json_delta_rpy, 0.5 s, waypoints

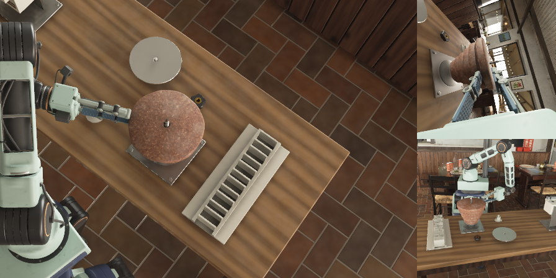R 370 129 188, 64 -76 -9, 5 -7 100, 30. Base. Camera 116 -355 1563, 27 20 -94, 77 -64 8

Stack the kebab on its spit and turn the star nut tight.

{"arm": {"position": {"x": 17.6, "y": 60.3, "z": -35.4}, "rotation": {"roll": 0.2, "pitch": 0.6, "yaw": 10.2}}, "base": {"forward": 0.0, "left": -0.1, "turn_left": 0.0}}
